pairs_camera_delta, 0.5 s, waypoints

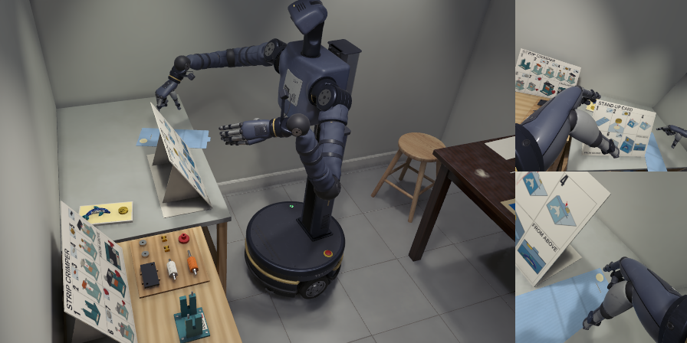R -408 -275 2131, 0 85 53, -78 33 -54, 72, tips 15 -12 123, 15 106 124, 6 44 75, -10 40 66, -21 39 60. L -67 -149 1571, -54 -7 84, 82 -23 52, 96, tips 15 12 123, 21 -106 124, 4 -106 125, -13 -107 122, -28 -104 102. Base. Camera 1257, 5 -79 -62

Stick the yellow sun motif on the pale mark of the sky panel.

R: position x=-25 y=+71 z=+40 rotation rx=+6.5 ry=-8.8 rz=-2.7 grip=-1 thumb thumb_x=+0 thumb_y=+0 thumb_z=+0 index index_x=+0 index_y=+0 index_z=+0 middle middle_x=+0 middle_y=+0 middle_z=+0 ring ring_x=+0 ring_y=+0 ring_z=+0 little little_x=-1 little_y=+0 little_z=+0 | L: position x=-1 y=+0 z=+0
